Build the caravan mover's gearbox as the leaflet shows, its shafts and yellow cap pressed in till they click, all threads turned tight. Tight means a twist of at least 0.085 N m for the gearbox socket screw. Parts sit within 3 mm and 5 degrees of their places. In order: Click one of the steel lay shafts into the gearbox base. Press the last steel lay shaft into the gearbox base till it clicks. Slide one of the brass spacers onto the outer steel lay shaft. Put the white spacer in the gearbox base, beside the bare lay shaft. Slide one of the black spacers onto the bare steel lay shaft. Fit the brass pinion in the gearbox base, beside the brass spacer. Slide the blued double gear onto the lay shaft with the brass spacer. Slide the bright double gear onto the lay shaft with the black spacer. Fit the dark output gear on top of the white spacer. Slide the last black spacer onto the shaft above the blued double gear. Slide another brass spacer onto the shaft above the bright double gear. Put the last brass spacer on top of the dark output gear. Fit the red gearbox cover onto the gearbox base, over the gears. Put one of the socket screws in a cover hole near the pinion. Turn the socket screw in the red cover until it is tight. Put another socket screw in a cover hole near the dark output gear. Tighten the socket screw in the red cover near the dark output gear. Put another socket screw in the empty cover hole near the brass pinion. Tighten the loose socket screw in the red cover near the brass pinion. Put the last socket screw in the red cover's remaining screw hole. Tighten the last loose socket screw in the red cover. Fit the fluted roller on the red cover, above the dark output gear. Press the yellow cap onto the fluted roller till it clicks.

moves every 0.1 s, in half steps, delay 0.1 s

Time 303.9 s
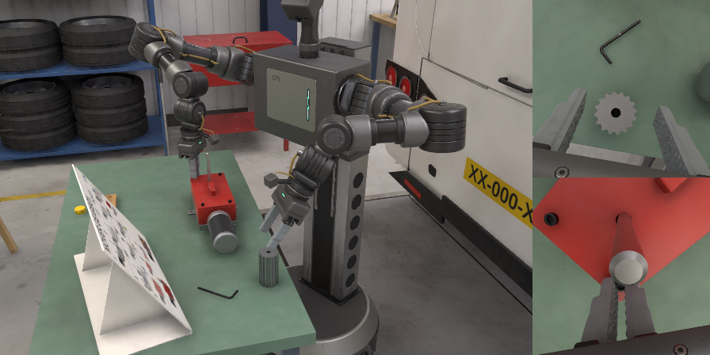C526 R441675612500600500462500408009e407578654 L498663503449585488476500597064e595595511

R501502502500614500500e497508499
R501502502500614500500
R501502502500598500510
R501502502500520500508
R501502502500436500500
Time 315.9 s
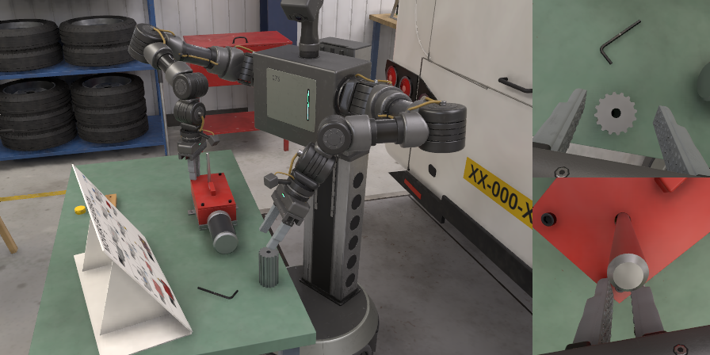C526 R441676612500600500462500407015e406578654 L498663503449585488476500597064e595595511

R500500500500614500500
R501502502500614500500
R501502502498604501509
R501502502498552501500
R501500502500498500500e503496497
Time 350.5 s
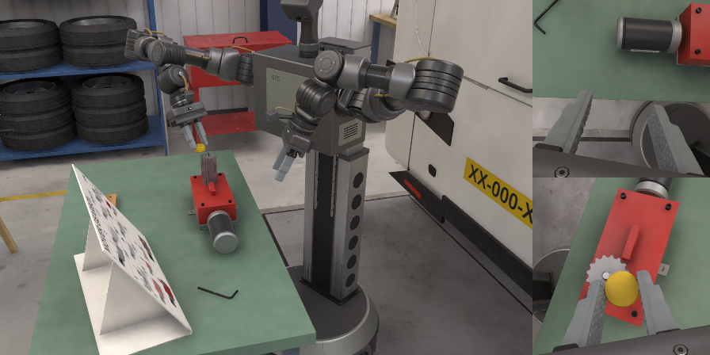C526 R448646604536585462427500431030e394586686 L505638540458591497493500600053e590574516

hold
hold
R498500501
R496500500
hold
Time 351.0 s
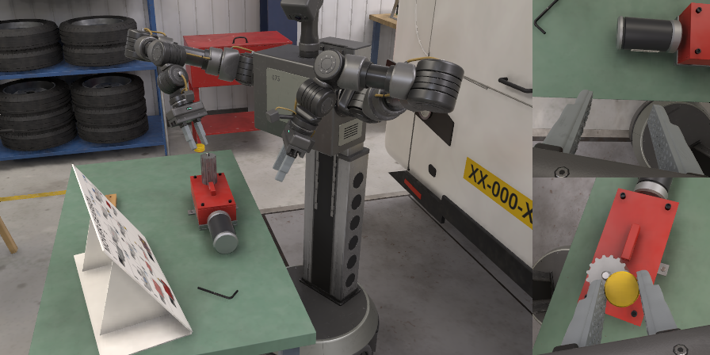C526 R448646604536585462427500431030e394586686 L505638540458591497493500600053e590574516

hold
R514502502
R527502501
R533504500
R533508500
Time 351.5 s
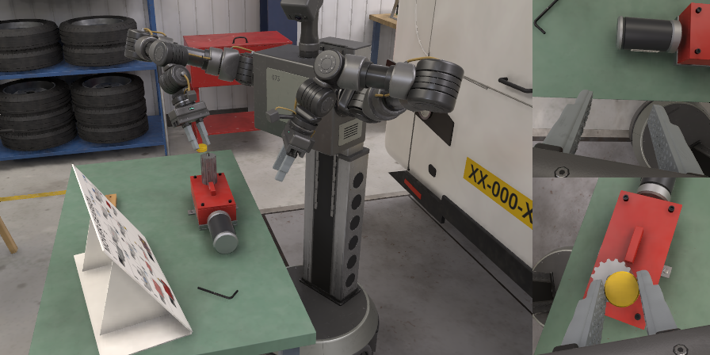C526 R450646604536585462427500431030e394586685 L505638540458591497493500600053e590574516

R521512502
R508514503
R503514503
R501512502
R501512502
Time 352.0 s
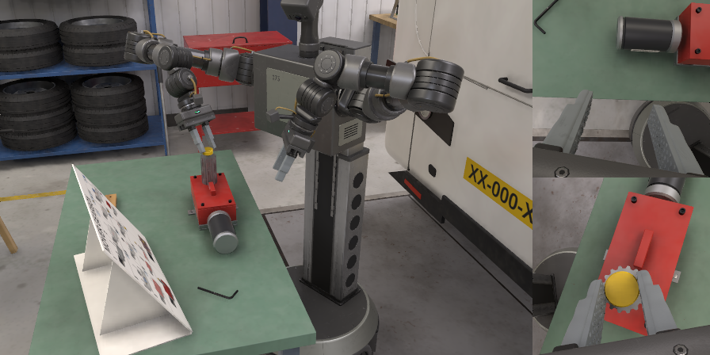C526 R454649604536585461427500431030e394587682 L505638540458591497493500600053e590574516

R503512501
R503514503
R502516504
hold
hold
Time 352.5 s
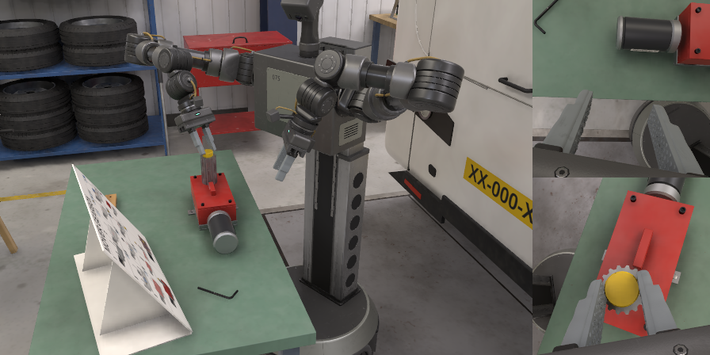C526 R454651603537584460427499431030e394589682 L505638540458591497493500600053e590574516

R502506504
R502500504
R502498504
hold
hold
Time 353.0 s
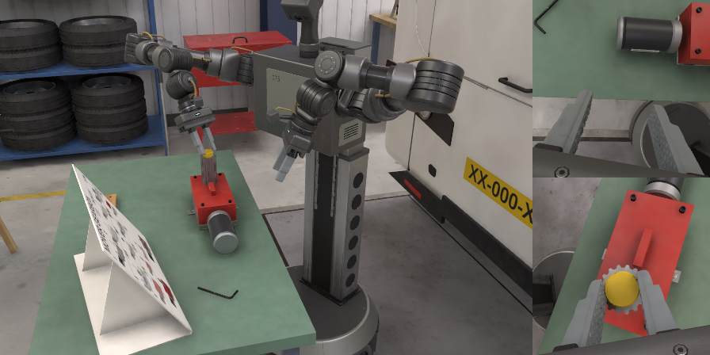C526 R454651603536585461427499431030e394589682 L505638539458591497493500600053e590574516

R502500504500500500500
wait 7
R502500504500500500510
hold
R502498504
hold
hold
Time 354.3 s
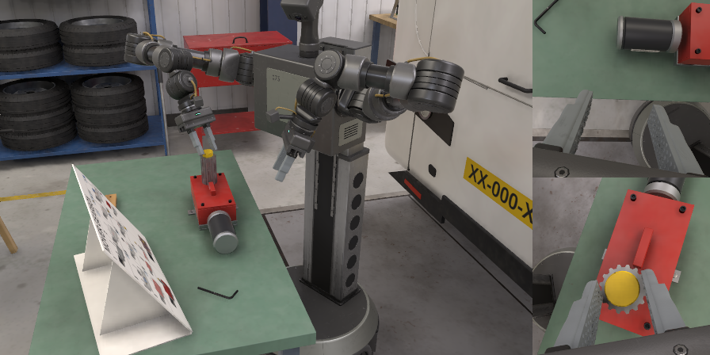C526 R454650604536585461427499431040e394589682 L505638540458591497493500600053e590574516

hold
R502500499
hold
hold
R502500504
R500488504
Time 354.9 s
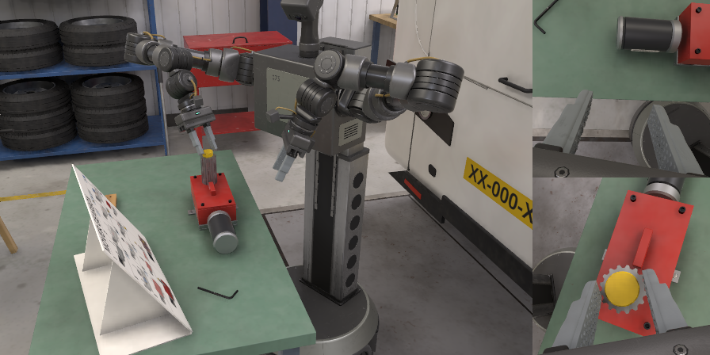C526 R454650604536585461427499431040e394588682 L505638540458591497493500600053e590574516

R493476510
R476474529
R456476551502498499540
R443476566502498499540
R438474571500500500540
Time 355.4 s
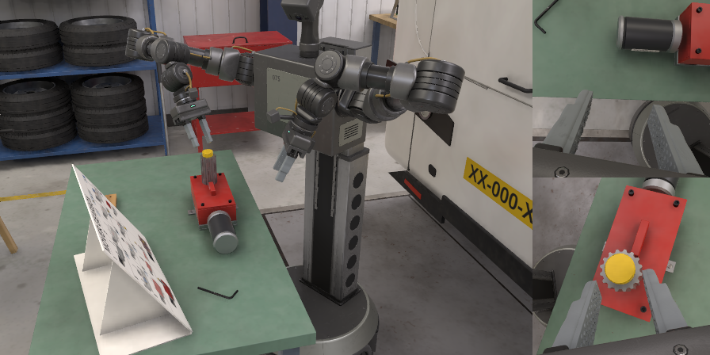C526 R449645609536585462428500431040e393587691 L505638539458591497493500600053e590574516

R440474570501500502540
R447478562501500502540e509498577
R462482546500500500540
R473490532500500500527
R487496515
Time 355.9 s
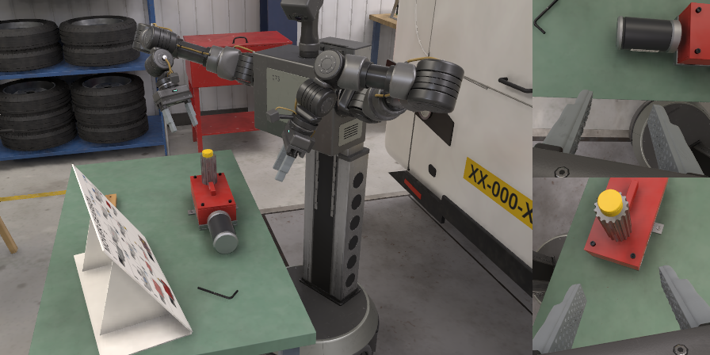C526 R434638625536585461428500431077e395587714 L505638540458591497493500600053e590574516

hold
R503500501
hold
hold
hold
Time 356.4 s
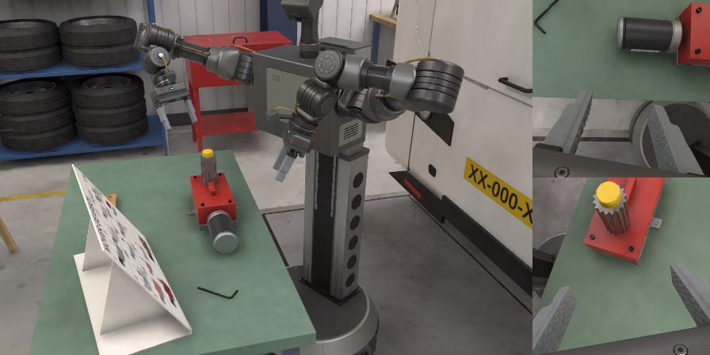C526 R432638627536585462428500431090e395587716 L505638539458591497493500600053e590574516

hold
hold
hold
hold
hold
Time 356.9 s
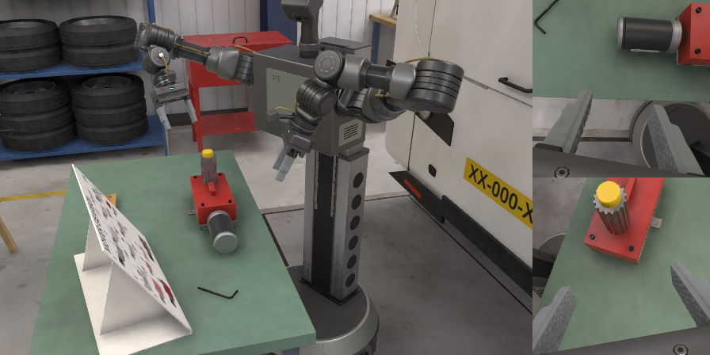C526 R432638627536585462428500431090e395587716 L505638540458591497493500600053e590574516

hold
hold
hold
hold
hold
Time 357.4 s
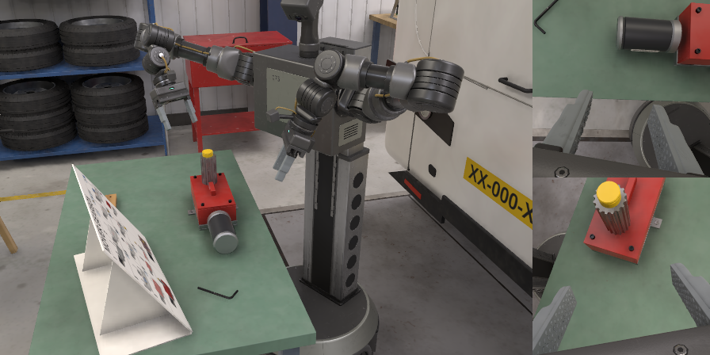C526 R432638627536585462428500431090e395587716 L505638540458591497493500600053e590574516

done
